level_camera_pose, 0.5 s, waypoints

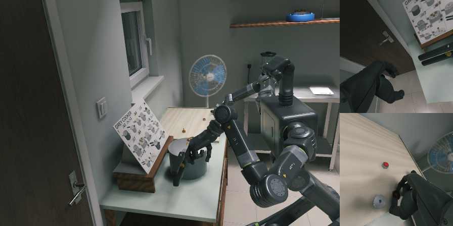R 318 897 1974, -2 100 2, -53 -2 85, 12, tips 18 27 107, 18 65 108, 6 44 68, -10 40 60, -21 40 54. L 78 606 958, 0 100 -1, 100 0 4, 44, tips 15 -17 124, 24 -76 125, 6 -77 126, -10 -41 66, -21 -39 60. Base. Camera 911, -3 38 92, 100 7 0
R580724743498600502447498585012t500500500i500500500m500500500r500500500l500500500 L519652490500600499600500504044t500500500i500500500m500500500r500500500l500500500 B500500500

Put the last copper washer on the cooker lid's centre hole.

R579718741498600502446498584000t500503498i501495498m500501497r499502498l500502498 L519652490501600500600499504044m500501500
